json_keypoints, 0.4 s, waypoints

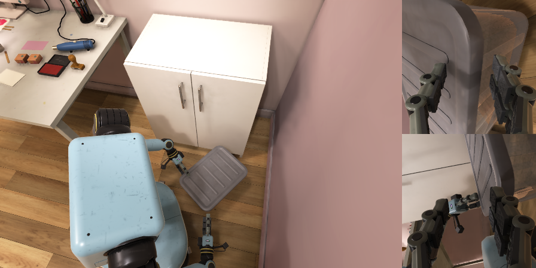R 347 -65 284, 36 92 -14, -15 -9 -98, 48. L 313 229 224, 26 -63 -73, -28 68 -68, 52. Camera 292 -246 1466, 14 49 -86, 94 -33 -4
{"right": {"points": [304.1, -175.9, 300.6, 352.3, -62.1, 316.8, 342.0, -68.3, 250.3]}, "left": {"points": [282.1, 304.3, 312.1, 303.3, 253.1, 199.7, 323.6, 204.5, 248.6]}}

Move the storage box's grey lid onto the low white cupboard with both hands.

{"right": {"points": [304.0, -175.9, 300.4, 352.2, -62.1, 316.6, 342.0, -68.3, 250.2]}, "left": {"points": [282.0, 303.1, 310.9, 303.2, 252.2, 198.4, 323.5, 203.5, 247.2]}}
